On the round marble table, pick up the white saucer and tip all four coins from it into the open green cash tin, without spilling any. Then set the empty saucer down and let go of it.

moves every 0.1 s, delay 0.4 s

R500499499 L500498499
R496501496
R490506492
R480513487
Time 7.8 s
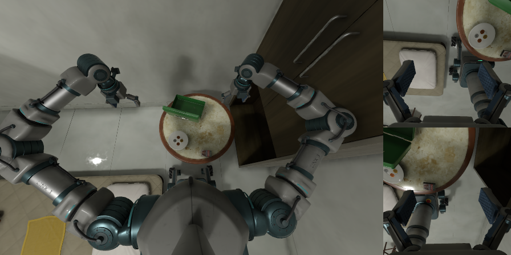C569 R554642342501600500600499506096e615597291 L426630328500600501600500507096e376588266

R469521481500500501493
R463526477501501501500
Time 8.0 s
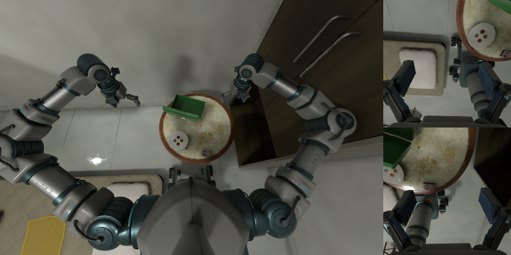C569 R554642342501600500600499506096e615597291 L426630328500600500600500507096e376588266

R463528475501502502487
R463530475501502503500e485511512
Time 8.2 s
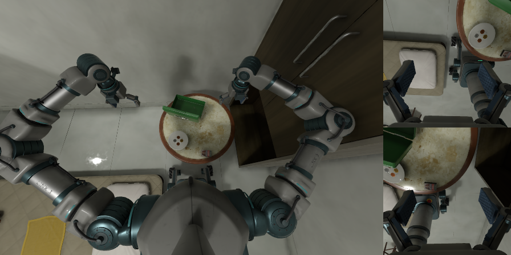C569 R551644340501600500600499506096e614598291 L426630328500600500600500507096e376588266

R464531476501502504490
R465532476502503504500 L501499499
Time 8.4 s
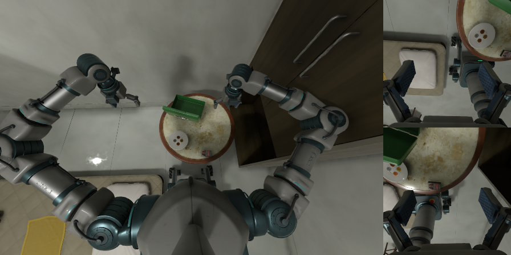C569 R543649336500600500600500506093e612599293 L426630328500600500600500507096e376588266

R466533477502504505486
R467535477502504507500
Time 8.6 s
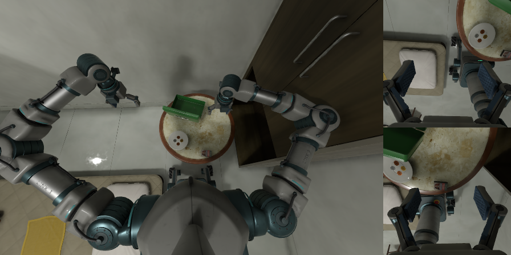C569 R535656330499600501600501504083e610602296 L426630328500600500600500507096e376588266

R468536478503505508484
R469537478504506509500
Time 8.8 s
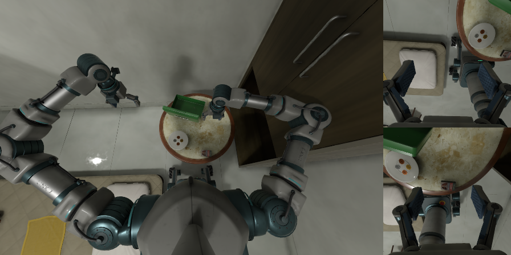C569 R527663326496600502600504503073e606604298 L426630329500600500600500507096e376588266

R470537478505507510483e488529504
R472538478505508512500e490532501
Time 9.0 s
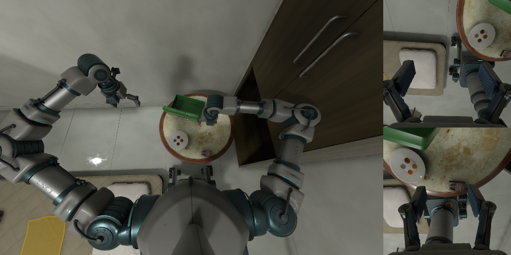C569 R520671321493600504600507499062e603608301 L426630329500600500600500507096e377588266

R474538478506510513486e492537498
R477536479507511514500
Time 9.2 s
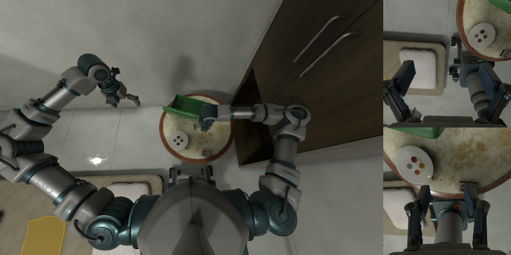C569 R513679316488599507599513496050e599614303 L426630329500600500600500507096e377588266

R480533481507510515492
R484529483507510515500
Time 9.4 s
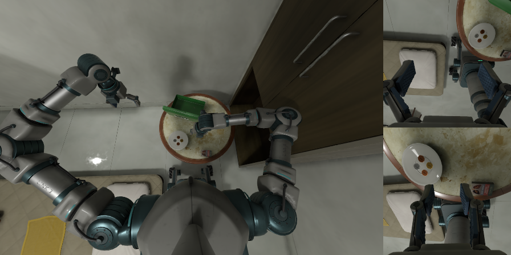C569 R506687311481597511597520491037e596620304 L426630329500600500600500507096e377588266

R486526484507511515497
R488523485507511515500
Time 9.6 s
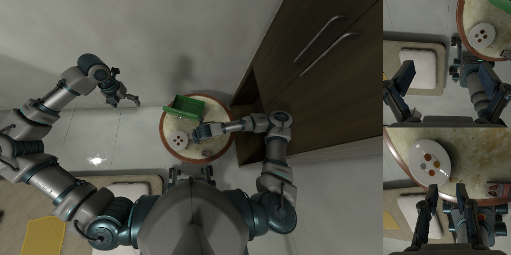C569 R501696306473595517594530485028e594627303 L426630328500600500600500507096e377588266

R490520486507511515500
R493517486507511515500e505537472
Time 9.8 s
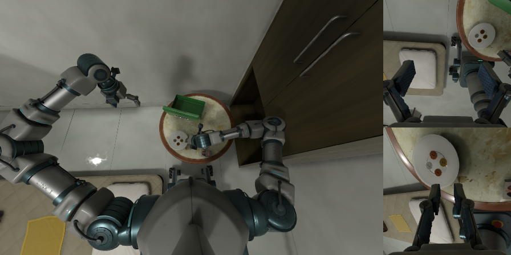C569 R496703302464590524589541480022e594637301 L426630329500600500600500507096e377588266

R494515487507511514500
R495513488507511514500
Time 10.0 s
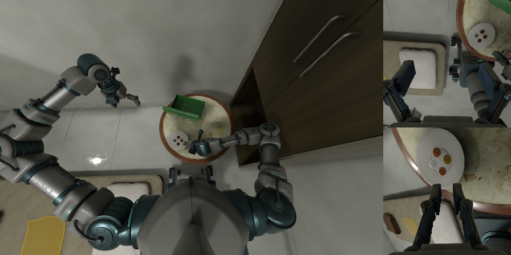C569 R493708299457585531582551475019e594647297 L426630329500600500600500507096e377588266

R495510488507511515500e506538456
R497509488507511515500e507540445
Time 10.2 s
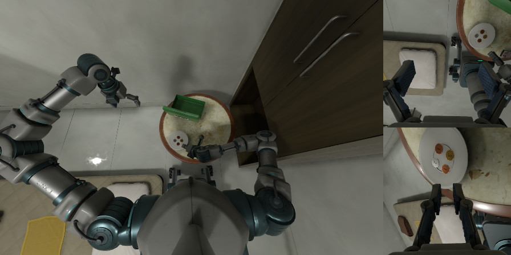C569 R491712296450578538574561471019e595656291 L426630329500600500600500507096e377588266

R498508489508511514500e505537439
R498506489508511514500e501531439
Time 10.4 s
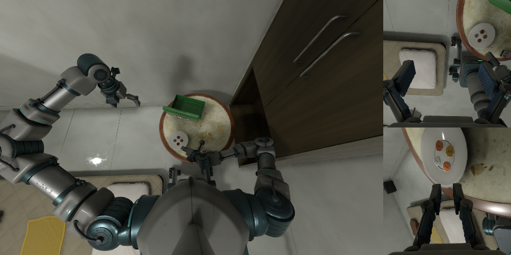C569 R489715293446571546564570468019e595664285 L426630329500600500600500507096e377588266

R498504488507511514500e498525442
R500503490506510512500e496519452
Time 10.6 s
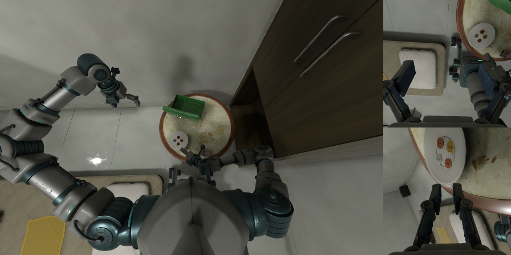C569 R488717290443562553553578467019e597672276 L426630329500600500600500507096e377588266

R501502493505507508500e496512466
R501501496503504505500e497506481
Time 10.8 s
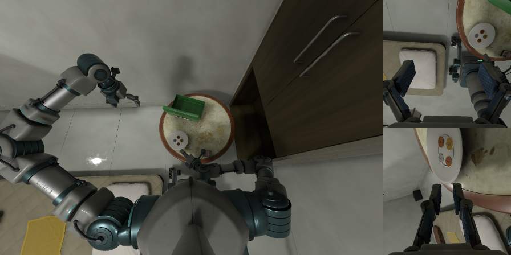C569 R487719288441553561542584467019e598680264 L426630329500600500600500507096e377588266

Re499502492 L501498499
hold
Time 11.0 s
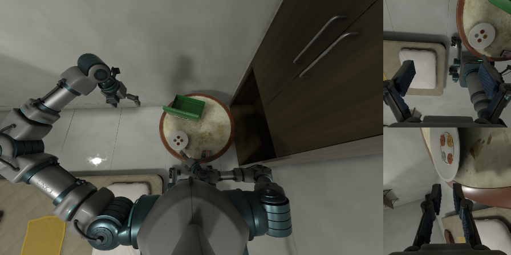C569 R486720286441544568531590468019e597686252 L426630329500600500600500507096e377588267

hold
hold
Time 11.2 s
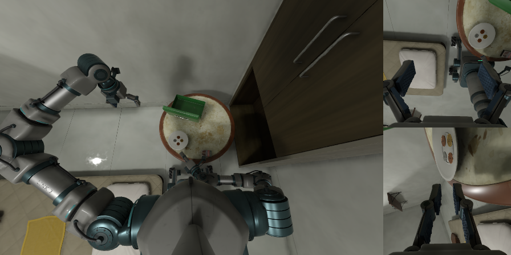C569 R486721284442539571525592470019e597688244 L426630329500600500600500507096e377588266

hold
R501498499
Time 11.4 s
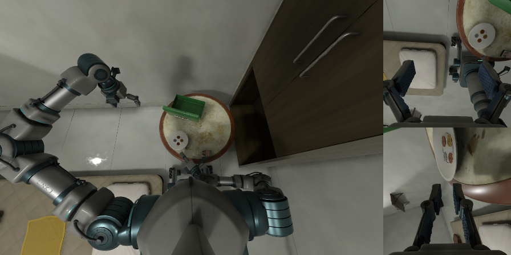C569 R486721285442538572524592470019e596689242 L426630329500600500600500507096e377588267

hold
R501498499
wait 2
R504503504e502500496
R508507510e503500491
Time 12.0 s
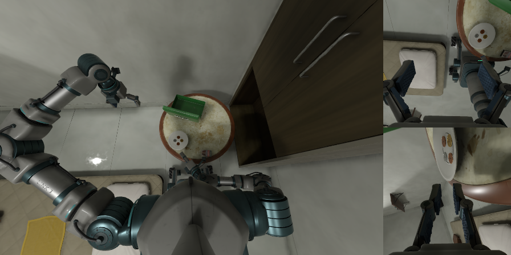C569 R486721284442538572524592470019e596689241 L426630329500600500600500507096e377588267

R510510515e503500490
R510513518e502500492
R506512520e498502494
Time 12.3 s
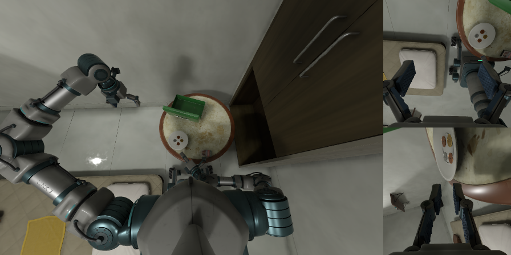C569 R486721285442538572524592470019e597689241 L426630329500600500600500507096e377588267

R502509519e493504494
R498505517e490505495
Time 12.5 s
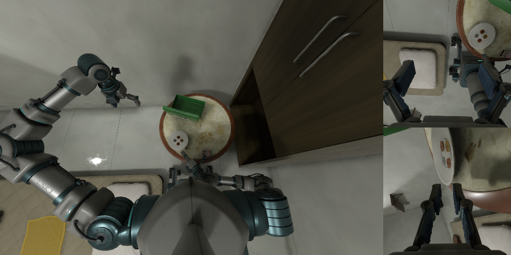C569 R488723287442538572524592470019e597689239 L426630329500600500600500507096e377588267

R495502514e488506496
R494500512e488505498
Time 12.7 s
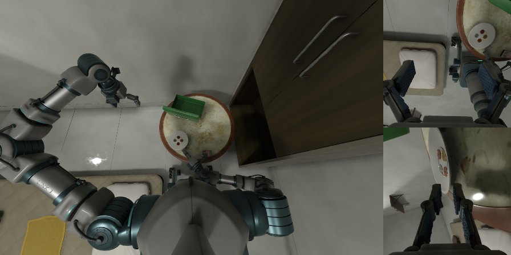C569 R490726292442538572524592470019e598689237 L426630329500600500600500507096e377588267

R494500509e489504500
R496499506e492503499
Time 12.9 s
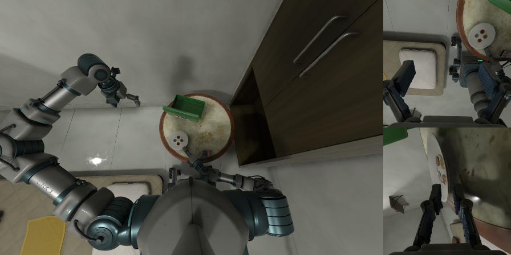C569 R490728296442538572524592470019e597689236 L426630329500600500600500507096e377588267

R498499503e494503497
Re497502498
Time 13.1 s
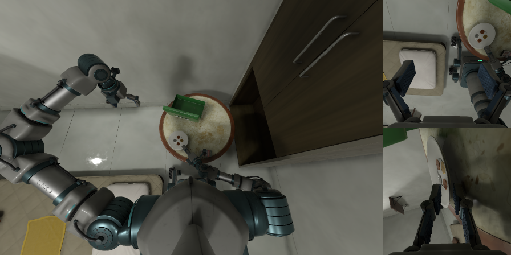C569 R488729299442538572524592470019e594691235 L426630329500600500600500507096e377588267

R500498500
hold
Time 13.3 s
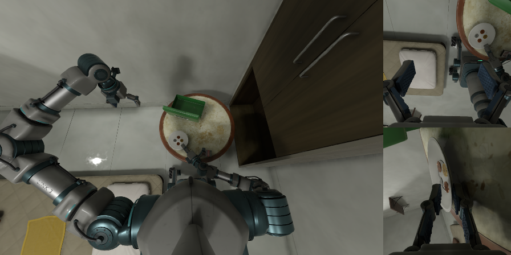C569 R487729301442538572524592470019e592692235 L426630329500600500600500507096e377588267

R500498500501500500481
hold
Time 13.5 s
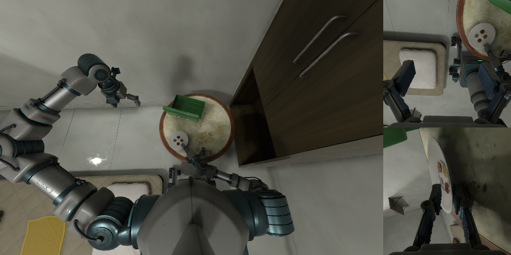C569 R487729301442539572524592470019e591692234 L426630329500600500600500507096e377588267

hold
hold
hold
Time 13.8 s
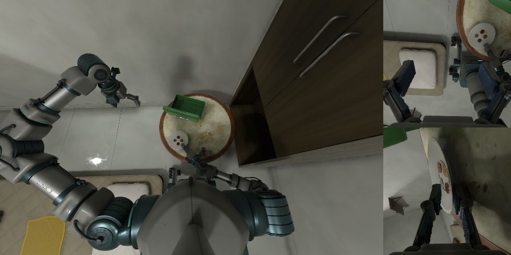C569 R487729301442539572524592470019e591692233 L426630329500600500600500507096e377588266

R500493499
R500487499501500501500e500500497
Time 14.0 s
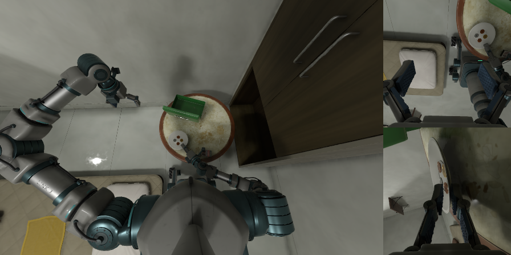C569 R487729301442538572524592470005e591692233 L426630329500600500600500507096e377588266

R501479499503500502500e500500491
R501473499504500504500
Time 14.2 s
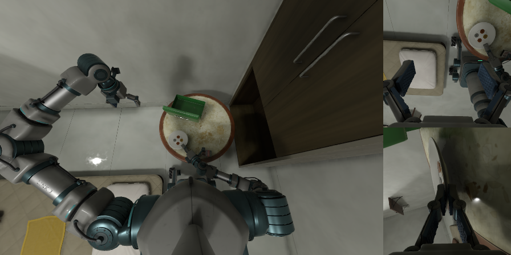C569 R487729301443538572524592470003e591692233 L426630329500600500600500507096e377588266

R501470500504500504500
R500471500504500503500
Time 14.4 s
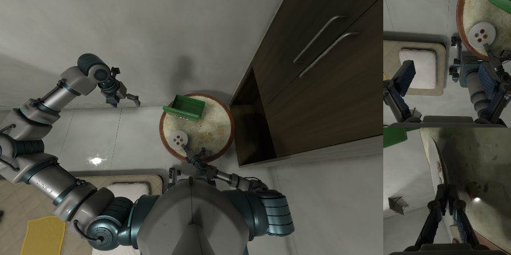C569 R487728301443539572524592470003e591692233 L426630329500600500600500507096e377588266

R501477500503500502500
R501485499
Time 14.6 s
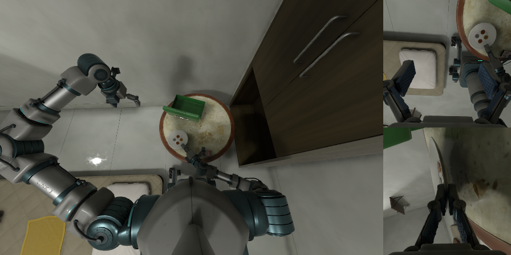C569 R486725301442537573524593471003e591692232 L426630329500600500600500507096e377588266

R501491499
R500495499501500501500
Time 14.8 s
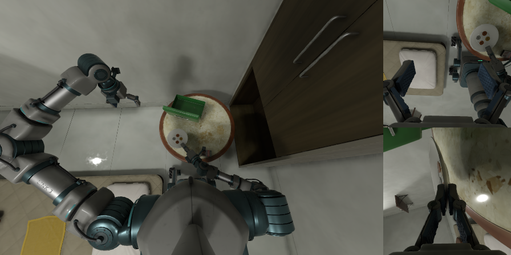C569 R487719301441534573521594474003e592692231 L426630329500600500600500507096e377588267

R500498500
hold
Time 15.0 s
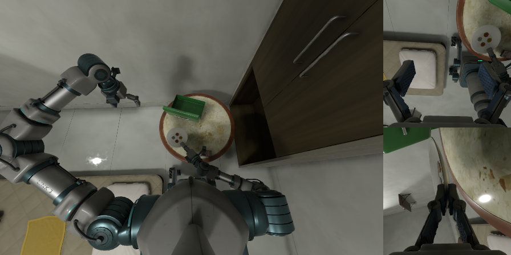C569 R487714301441532574520595475003e593692231 L426630329500600500600500507096e377588267

R501497499
R500492496501500501500
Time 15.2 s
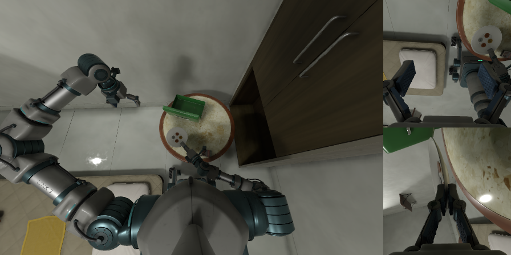C569 R487712301441531574520595476003e593692231 L426630329500600500600500507096e377588267

R499485494e502499504
R498472491e502499508
